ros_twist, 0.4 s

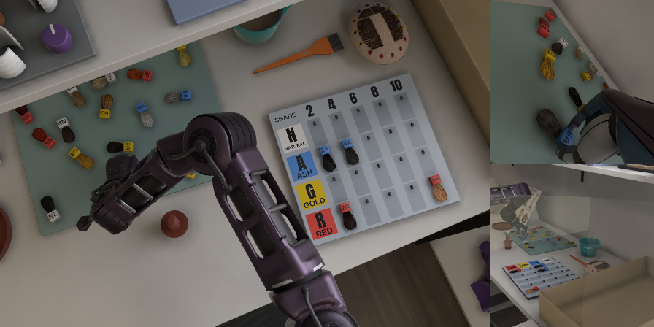R 503 -18 23, -4 -16 -99, 97 -23 0, 8, tips 13 24 104, 13 53 105, 5 36 62, -8 34 55, -18 33 50. Base. Camera 177 -104 1130, 20 -12 -97, -52 -85 0

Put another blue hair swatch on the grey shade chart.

twist: {linear: {x: 0.001, y: -0.004, z: 0.066}, angular: {x: 0.05, y: 0.00, z: 0.04}}
gripper: {position: 0.000}
thumb: {thumb_x: 0.000, thumb_y: 0.010, thumb_z: -0.003}
index: {index_x: 0.000, index_y: -0.010, index_z: -0.004}
middle: {middle_x: 0.000, middle_y: 0.000, middle_z: -0.009}
ring: {ring_x: 0.000, ring_y: 0.000, ring_z: -0.004}
little: {little_x: 0.003, little_y: 0.003, little_z: -0.003}
cmd_vel: {linear: {x: 0.000, y: 0.000}, angular: {z: 0.000}}
